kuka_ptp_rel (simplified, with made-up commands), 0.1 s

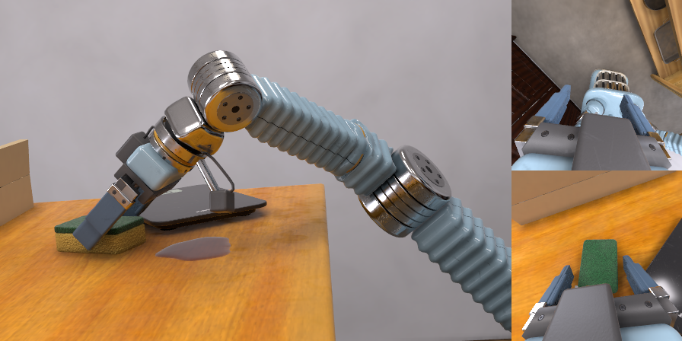R joints 31 27 54 47 -83 85 47, 592 -528 949, 42 -60 -68, -82 -57 0, 94. L joints -30 13 -7 59 -19 115 16, 425 202 948, 0 0 -100, 0 -100 0, 94. Torso joints 242. Camera 1046 302 1146, -63 -76 -16, -76 65 -8

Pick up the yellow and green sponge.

R: PTP_REL {A1 0.02, A2 0.03, A3 0.08, A4 -0.01, A5 -0.06, A6 0.03, A7 0.00}
